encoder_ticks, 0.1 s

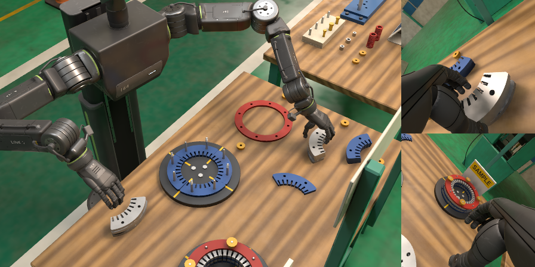R joints 140 88 -123 118 90 -68 14, 454 -357 237, 0 0 -100, 96 29 0, 54, tips 13 6 105, 18 72 105, 3 73 106, -11 73 102, -23 74 92. L joints 99 50 -122 84 59 -52 79, 626 349 53, 0 0 -100, -89 -45 0, 58, tips 12 -4 105, 18 -75 105, 3 -75 105, -11 -75 102, -23 -76 91. Torso joints 714. Base. Camera 1113 -652 1172, -50 47 -72, 69 72 -1
3637,3050,648,3390,3077,1277,2208,54,13,6,105,18,72,105,3,73,106,-11,73,102,-23,74,92,3180,2616,657,3008,2715,1461,2950,58,12,-4,105,18,-75,105,3,-75,105,-11,-75,102,-23,-76,91,714,0,0,2048

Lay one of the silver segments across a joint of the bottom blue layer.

3637,3051,648,3391,3077,1277,2208,54,13,6,105,18,73,105,3,73,106,-11,73,102,-23,74,92,3165,2613,658,3003,2704,1470,2960,58,13,-4,105,18,-75,105,3,-75,105,-11,-76,102,-24,-77,91,714,0,0,2048
